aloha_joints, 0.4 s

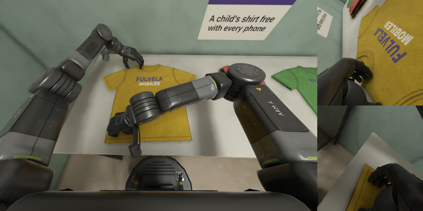R joints 90 9 -92 121 -116 58 -152, 269 141 20, 0 0 -100, 2 100 0, 60, tips 15 10 125, 21 84 126, 4 85 125, -12 85 122, -27 87 109. L joints 86 20 -64 39 99 -74 -81, 689 153 21, 20 0 -98, -4 100 -1, 60, tips 15 -10 125, 21 -84 126, 4 -85 125, -12 -85 122, -27 -87 109. Torso joints 191. Base. Head 0 50. Camera 144 1 458, 52 0 -86, 0 -100 0
[1.503, 0.349, -1.110, 0.675, 1.732, -1.287, -1.407, 0.62, 0.015, -0.010, 0.125, 0.021, -0.084, 0.126, 0.004, -0.085, 0.125, -0.012, -0.085, 0.122, -0.027, -0.087, 0.109, 1.564, 0.149, -1.607, 2.106, -2.018, 1.013, -2.659, 0.62, 0.015, 0.010, 0.125, 0.021, 0.084, 0.126, 0.004, 0.085, 0.125, -0.012, 0.085, 0.122, -0.027, 0.087, 0.109, 0.191, 0.000, 0.000, 0.000, 0.002, 0.872]

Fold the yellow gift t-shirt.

[1.497, 0.338, -1.107, 0.651, 1.730, -1.282, -1.425, 0.63, 0.015, -0.009, 0.125, 0.021, -0.085, 0.126, 0.004, -0.085, 0.125, -0.012, -0.085, 0.122, -0.027, -0.087, 0.109, 1.552, 0.151, -1.619, 2.103, -2.035, 1.007, -2.660, 0.63, 0.015, 0.009, 0.125, 0.021, 0.085, 0.126, 0.004, 0.085, 0.125, -0.012, 0.085, 0.122, -0.027, 0.087, 0.109, 0.191, 0.000, 0.000, 0.000, 0.005, 0.872]
